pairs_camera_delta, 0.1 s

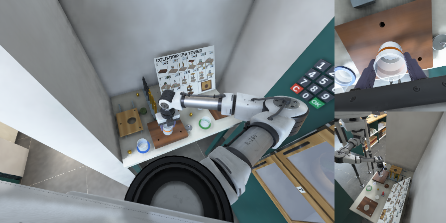R 2 82 721, 0 59 81, 94 -27 20, 55. Base. Head 9 54. Camera 1448, 0 -59 -81

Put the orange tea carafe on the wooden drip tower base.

position x=+0 y=+2 z=+2 grip=-5 | base forward=+0 left=+0 turn_left=+0.0
